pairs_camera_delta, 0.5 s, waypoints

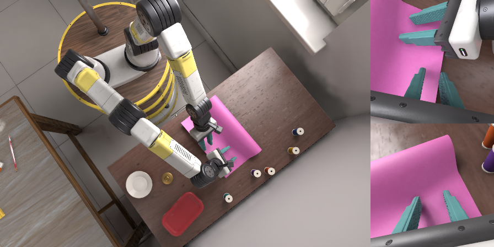R 205 138 1161, 53 -22 82, 51 85 -10, 44. L 96 95 1134, 18 60 78, -76 59 -28, 29. Camera 1188, 0 -12 -99

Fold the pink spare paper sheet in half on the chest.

R: position x=-1 y=+0 z=+3 rotation rx=-0.1 ry=-0.2 rz=+0.0 | L: position x=+0 y=-19 z=-24 rotation rx=+0.3 ry=+0.5 rz=+0.9 grip=-5
